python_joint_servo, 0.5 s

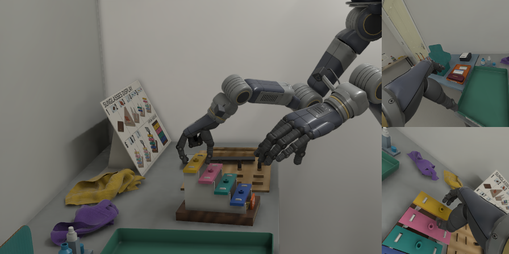R joints 2 42 -36 67 -7 -77 53, 634 -99 957, 4 0 -100, 93 -36 3, 50, tips 15 14 124, 24 79 125, 6 79 125, -10 42 60, -22 41 54. L joints 14 17 17 117 14 -75 7, 512 352 1100, 46 -15 -87, -80 -49 -34, 96, tips 15 12 123, 21 -106 124, 4 -106 125, -13 -107 122, -28 -104 102. Torso joints 692. Base. Camera 791 1337 1438, -10 -96 -26, -99 11 -4
right.servo_j([0.040, 0.737, -0.628, 1.168, -0.115, -1.349, 0.920])
right.gripper.move(0.050)
right.move_thumb(0.015, 0.014, 0.124)
right.move_index(0.024, 0.079, 0.125)
right.move_middle(0.006, 0.079, 0.125)
right.move_ring(-0.010, 0.042, 0.060)
right.move_little(-0.022, 0.041, 0.054)
left.servo_j([0.246, 0.289, 0.290, 2.041, 0.245, -1.310, 0.116])
left.gripper.move(0.096)
left.move_thumb(0.015, 0.012, 0.123)
left.move_index(0.021, -0.106, 0.124)
left.move_middle(0.004, -0.106, 0.125)
left.move_ring(-0.013, -0.107, 0.122)
left.move_little(-0.028, -0.104, 0.102)
torso.move(0.692)
base.move(0.000, 0.000, 0.000)

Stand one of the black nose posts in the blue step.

right.servo_j([0.099, 0.670, -0.643, 1.381, -0.104, -1.409, 0.806])
right.gripper.move(0.036)
right.move_thumb(0.016, 0.020, 0.124)
right.move_index(0.024, 0.073, 0.125)
right.move_middle(0.006, 0.073, 0.125)
right.move_ring(-0.010, 0.041, 0.067)
right.move_little(-0.021, 0.039, 0.059)
left.servo_j([0.246, 0.288, 0.290, 2.043, 0.245, -1.310, 0.117])
